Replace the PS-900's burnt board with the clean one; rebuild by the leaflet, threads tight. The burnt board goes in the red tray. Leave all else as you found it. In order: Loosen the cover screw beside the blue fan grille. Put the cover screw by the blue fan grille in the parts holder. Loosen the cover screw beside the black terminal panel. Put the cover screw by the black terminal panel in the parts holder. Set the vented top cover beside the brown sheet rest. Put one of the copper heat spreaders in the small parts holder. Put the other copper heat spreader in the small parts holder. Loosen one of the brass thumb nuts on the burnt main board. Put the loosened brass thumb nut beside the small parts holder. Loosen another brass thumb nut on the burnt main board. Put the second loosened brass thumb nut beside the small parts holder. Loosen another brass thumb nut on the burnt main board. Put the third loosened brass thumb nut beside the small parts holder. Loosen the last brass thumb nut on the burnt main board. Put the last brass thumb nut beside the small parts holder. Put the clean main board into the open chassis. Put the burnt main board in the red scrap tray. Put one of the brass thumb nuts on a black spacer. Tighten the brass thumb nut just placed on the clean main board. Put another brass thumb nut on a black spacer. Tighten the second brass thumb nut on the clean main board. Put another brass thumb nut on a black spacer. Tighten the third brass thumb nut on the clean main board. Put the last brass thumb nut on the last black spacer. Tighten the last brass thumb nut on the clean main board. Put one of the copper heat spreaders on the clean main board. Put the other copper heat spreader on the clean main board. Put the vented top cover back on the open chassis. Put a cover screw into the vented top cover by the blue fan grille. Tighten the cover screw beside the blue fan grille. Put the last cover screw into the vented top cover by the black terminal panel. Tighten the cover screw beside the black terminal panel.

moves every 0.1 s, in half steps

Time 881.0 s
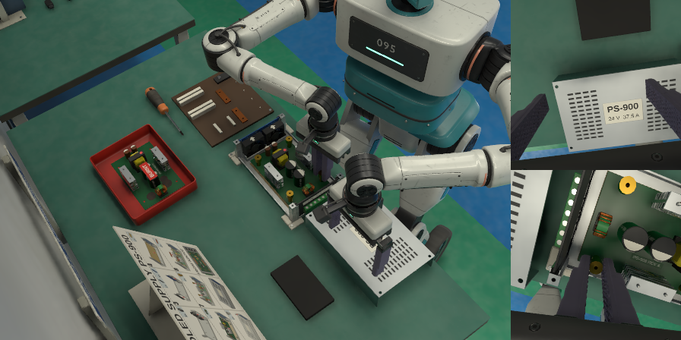C555 R519811463500600500428500569016e461745511 L532782396500600500442500582128e606717403

R498500501500620500500
R498500501500620500500
R498500501500620500500
R498500501500618500500
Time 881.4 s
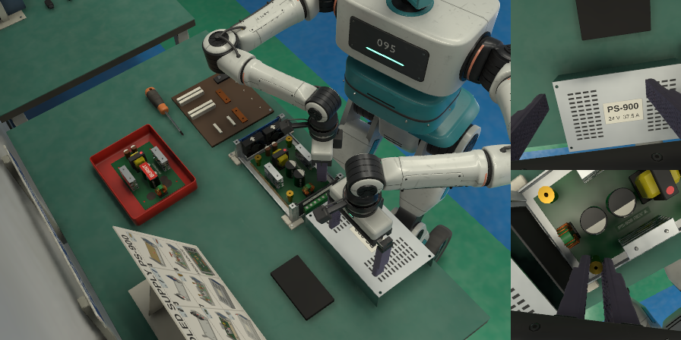C555 R519811463500600500521500598016e461747511 L532782396500600500442500582128e606717403

R498498501500618500500
R498498501500620500500e500498500
R498498501501620502500
R498498501501620502500
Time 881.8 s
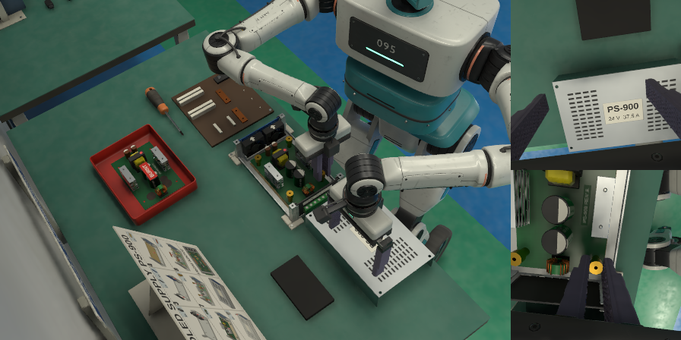C555 R519811463500600500590500544016e461747511 L532782396500600500442500582128e606717403

R498498501500620500500
R498498501500618500500
R498498501500618500500
R500498500500620500500
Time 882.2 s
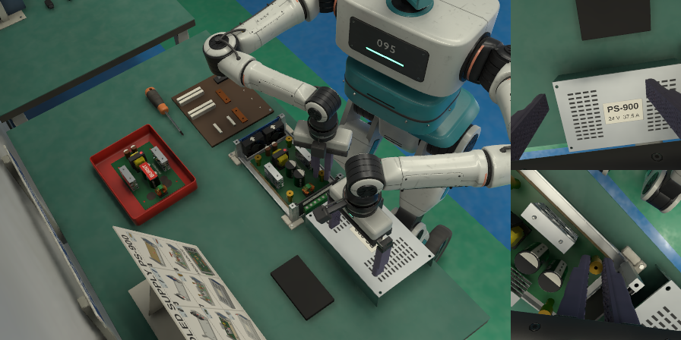C555 R518811463500600500591500458016e461749511 L532782396500600500442500582128e606717403

R500498500500620500500
R500498500500620500500
R500498500500618500500
R500498500500618500500
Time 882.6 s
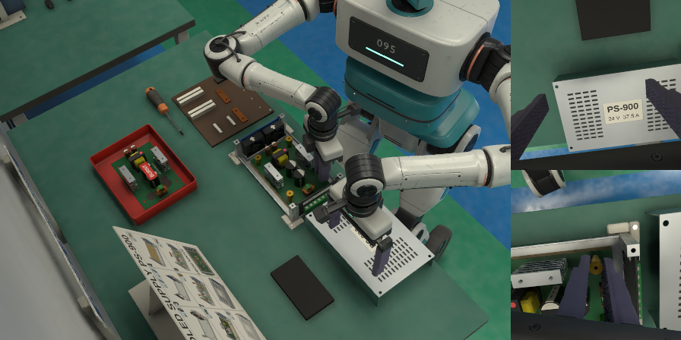C555 R518811463500600500523500403016e462751511 L532782396500600500442500582128e606717403

R500498500500620500500
R500498500500604500510
R500498500500520500508
R500498500500430500500
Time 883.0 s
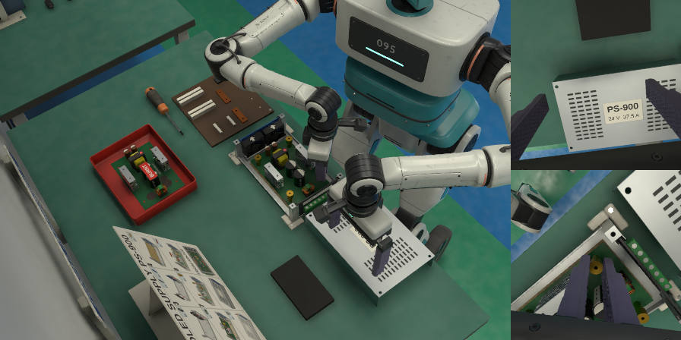C555 R518811463500600500484500401023e462753512 L532782396500600500442500582128e606717403

R500498500500388500500
R501500502500380500500
R501502502500380500500
R500500500500380500500
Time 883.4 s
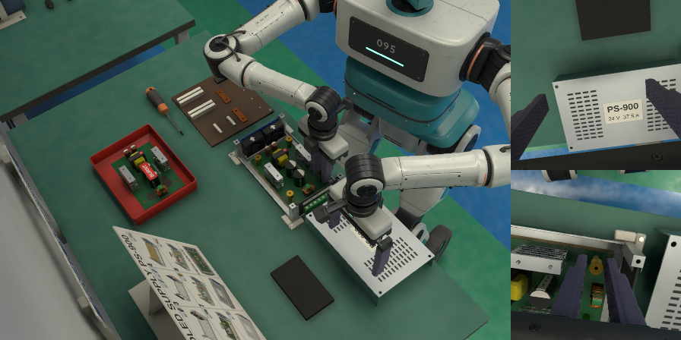C555 R518811463500600500567500426024e462751511 L532782396500600500442500582128e606717403

R500500500500382500500
R500500500500382500500
R500500500500380500500
R500500500500380500500
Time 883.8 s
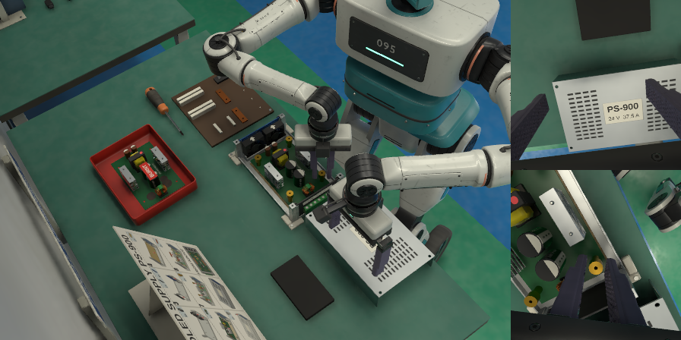C555 R518811463500600500600500507024e461749511 L532782396500600500442500582128e606717403

R500500500500382500500
R500500500500382500500
R500500500500380500500
R500500500500380500500
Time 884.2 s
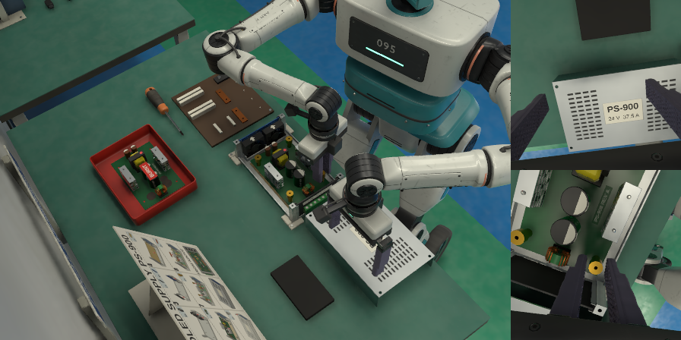C555 R518811463500600500557500582024e461747511 L532782396500600500442500582128e606717403

R500500500500382500500
R500500500500382500500
R500500500500380500500
R500500500500380500500
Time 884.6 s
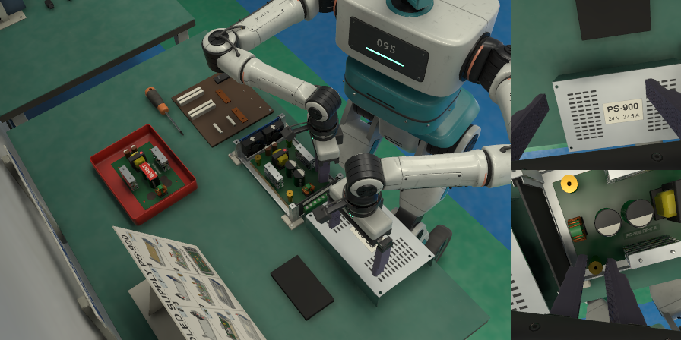C555 R518811463500600500471500596024e461746511 L532782396500600500442500582128e606717403

R500500500500382500500
R500500500501382502500
R500500500501380502500
R500500500500380500500
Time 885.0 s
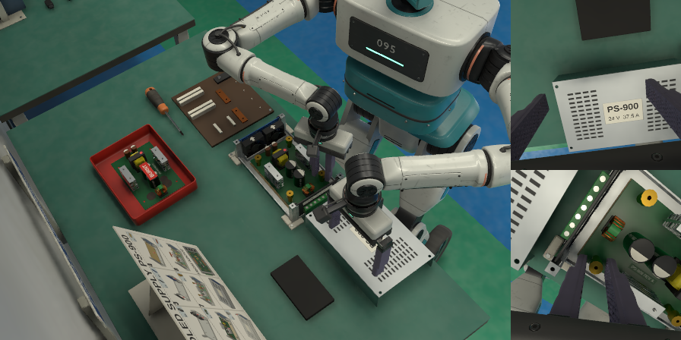C555 R519811463500600500412500547024e461745511 L532782396500600500442500582128e606717403

R500500500500382500500
R500500500500382500500
R500500500500380500500
R500500500501388502476
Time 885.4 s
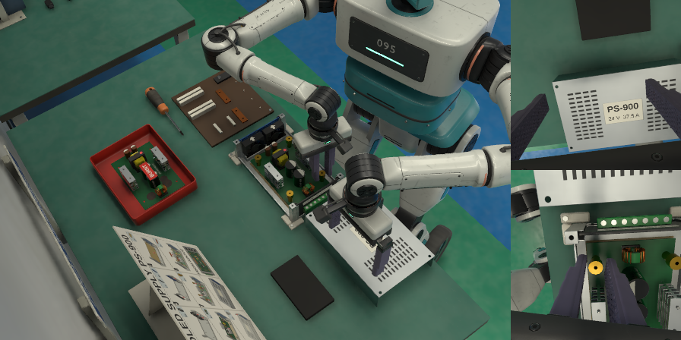C555 R518811463500600500408500461024e461744511 L532782396500600500442500582128e606717403

R500500500501430502500
R500500500500474500500
hold
hold
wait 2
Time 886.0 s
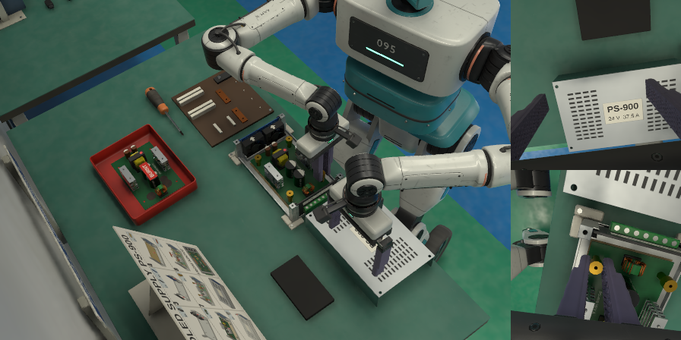C555 R518811463500600500425500434017e461744511 L532782396500600500442500582128e606717403

R500500500500548500500
R500500500500594500500e500498500
R500500500500610500500
R500500500500610500500
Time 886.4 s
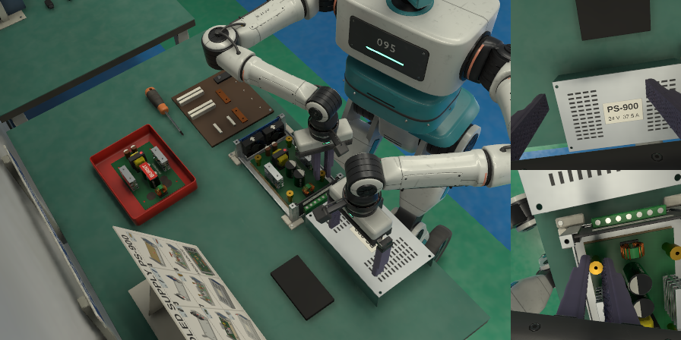C555 R518811463500600500401500483017e461744511 L532781396500600500442500582128e606716403

R500500500500610500500
R500500500500610500500
R500500500500610500500
R500500500500612500500
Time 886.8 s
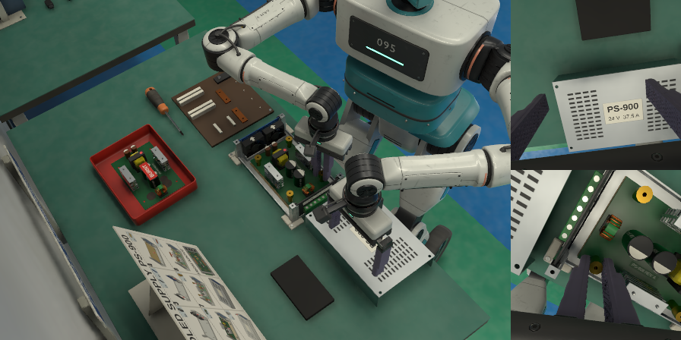C555 R518811463500600500415500553017e461745511 L532782396500600500442500582128e606717403

R500500500500612500500
R500498500500610500500
R500498500500610500500e498496501
R500498500500612500500
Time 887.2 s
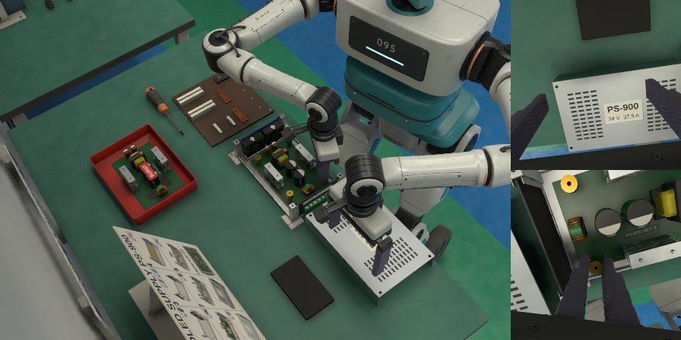C555 R518811463500600500493500600017e461746511 L532782396500600500442500582128e606717403

R500498500500612500500
R500498500498610501500
R500498500500610500500
R500498500500610500500
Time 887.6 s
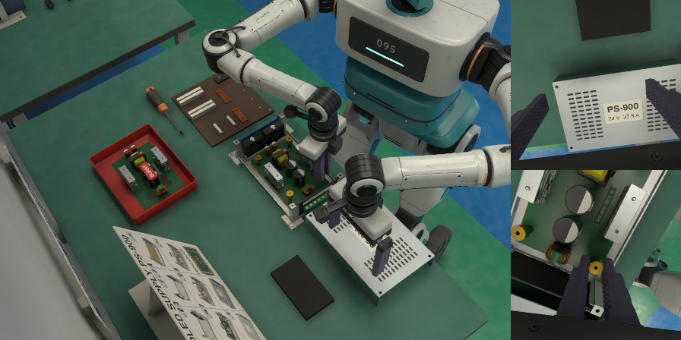C555 R518811463500600500569500572017e461747511 L532782396500600500442500582128e606717403

R500498500500612500500
R500498500500612500500
R500498500500610500500
R500498500500612500500
